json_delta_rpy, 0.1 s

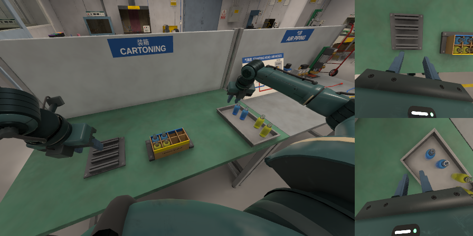R 497 -526 141, 33 -19 -92, -51 -86 0, 29. L 412 136 185, 33 -8 -94, -25 -97 0, 50. Base. Head -23 41. Camera 107 -33 496, 69 -29 -66, -39 -92 0

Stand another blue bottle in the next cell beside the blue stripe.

{"right": {"position": {"x": 3.9, "y": -20.9, "z": -3.1}, "rotation": {"roll": -0.2, "pitch": 0.0, "yaw": -2.3}}}
